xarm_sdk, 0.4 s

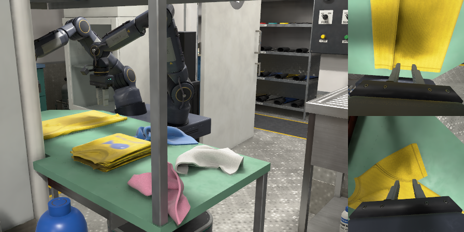R 576 -147 914, 0 0 -100, -76 -65 0, 35. L 311 -24 929, 0 1 -100, 2 -100 -1, 30. Base. Camera 1189 1248 1267, -70 -67 -26, -69 72 0
right.set_servo_cartesian([576.0, -147.1, 914.2, -179.8, 0.0, -49.2])
right.set_gripper_position(269)
left.set_servo_cartesian([311.0, -23.9, 928.7, -179.6, -0.1, 1.1])
left.set_gripper_position(236)
base.move(0.0, 0.0, 0.0)

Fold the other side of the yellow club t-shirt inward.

right.set_servo_cartesian([582.3, -186.9, 907.3, -179.8, 0.1, -34.6])
left.set_servo_cartesian([300.0, -110.1, 911.1, -180.0, -0.1, 1.1])
